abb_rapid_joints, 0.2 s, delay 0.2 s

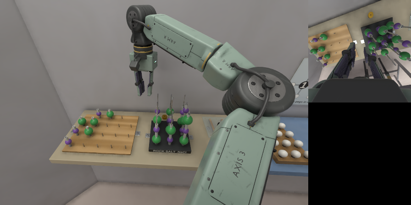R joints 37 117 -75 84 -64 107 -111, 724 89 213, 0 -1 -100, -25 -97 1, 24. Torso joints 604. Camera 243 8 500, 81 8 -58, 9 -100 0
MoveAbsJ [37.4,116.6,-74.7,83.9,-64.1,106.9,-111.3], vmax, fine, tool0;
g_MoveTo 23.7;
Set_torso [604.3];

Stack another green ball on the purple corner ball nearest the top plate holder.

MoveAbsJ [23.8,114.2,-81.1,78.1,-67.6,103.0,-106.5], vmax, fine, tool0;
